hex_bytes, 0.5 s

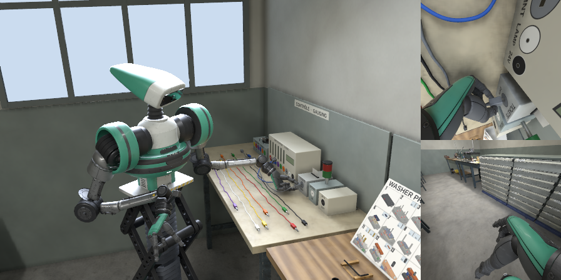R -186 759 1096, 43 80 -41, -70 1 -72, 72, tips 15 -12 123, 15 106 124, 6 43 74, -10 40 66, -22 39 60. L 411 801 1685, 81 0 -59, 0 -100 -1, 5, tips 14 -33 125, 15 -61 125, 6 -45 63, -10 -43 56, -22 -42 51. Base. Camera 850, -1 30 95, 100 5 0

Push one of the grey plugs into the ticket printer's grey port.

8008008008008008004168008008008008008008008008008008008008008008008128058018027D6800FFF80D7907CA80C8737CA800800800800800800800800800800800800
